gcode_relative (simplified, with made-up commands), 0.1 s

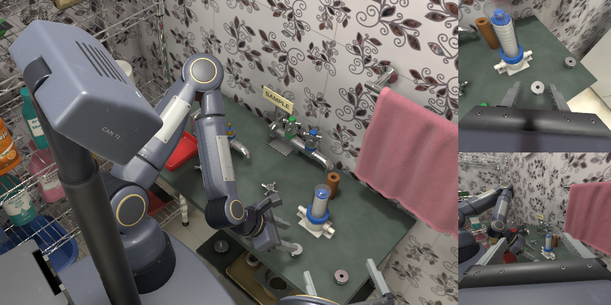R 310 -210 293, 45 89 -7, 89 -44 5, 110. L 392 -1 72, 65 -29 -70, -43 -90 -3, 54. Base. Camera -113 -440 1123, 39 53 -75, 80 -60 0

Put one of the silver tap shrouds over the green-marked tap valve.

T2 G91 G1 X-0.2 Y-3.0 Z-4.7 A-1.0 B-0.7 C1.0 S53.8
